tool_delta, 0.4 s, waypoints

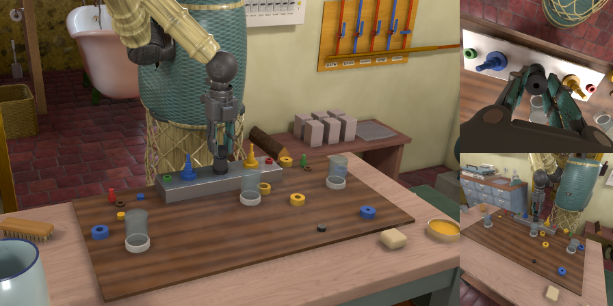R -8 595 1317, 1 100 -1, 91 -1 42, 35. Camera 731, 1 42 91, 100 -3 0

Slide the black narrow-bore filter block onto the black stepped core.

R500500511500500500494
